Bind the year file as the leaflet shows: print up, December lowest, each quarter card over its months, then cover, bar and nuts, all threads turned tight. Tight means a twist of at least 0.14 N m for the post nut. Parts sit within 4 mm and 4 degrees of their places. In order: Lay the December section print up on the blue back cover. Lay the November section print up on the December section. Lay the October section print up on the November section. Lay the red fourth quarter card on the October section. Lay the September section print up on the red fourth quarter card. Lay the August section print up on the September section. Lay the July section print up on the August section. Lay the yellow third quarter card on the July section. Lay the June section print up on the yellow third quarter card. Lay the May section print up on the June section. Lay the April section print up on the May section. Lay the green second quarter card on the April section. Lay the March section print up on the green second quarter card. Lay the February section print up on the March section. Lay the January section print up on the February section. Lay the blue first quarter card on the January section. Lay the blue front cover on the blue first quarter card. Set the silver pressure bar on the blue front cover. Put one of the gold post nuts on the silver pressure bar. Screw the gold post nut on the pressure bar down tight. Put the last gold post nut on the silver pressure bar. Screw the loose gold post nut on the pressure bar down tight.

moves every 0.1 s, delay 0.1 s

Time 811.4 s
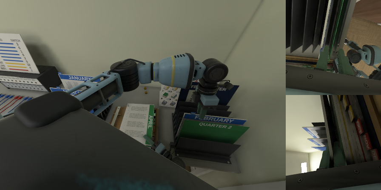C545 R502650309431506572508600499005e552629195 L569603315512597481489482402021e487555323 E530545

L501508499
L499503500
hold
hold
R500499500501500500510 L501508499
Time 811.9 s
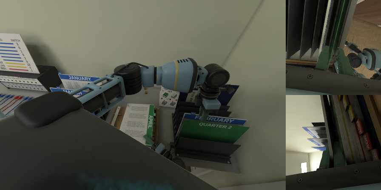C545 R502650309431506572508600499005e552629195 L570606314512597481489483402021e487556323 E530545

R500499500501500500509 L502517497
L504525494
L504528494
L503526495
L502520497500500500479e503507496
